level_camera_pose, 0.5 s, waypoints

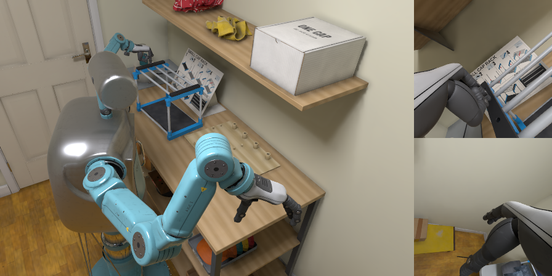R 148 568 445, 9 100 0, 100 -9 -2, 96, tips 15 -12 123, 21 106 124, 4 106 125. L -301 827 1739, 34 93 10, -79 34 -50, 0, tips 21 -44 80, 18 -48 125, 6 -44 74. Base. Camera 1122, 2 62 78, 100 -4 0
R537642361509600500600491498096t500500500i500500500m500500500 L425707685534593510421534450000t500500500i500500500m500500500 B500500500

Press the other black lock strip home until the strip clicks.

R537643361509600500600491498096 L425712685533594510420533450000t500499501
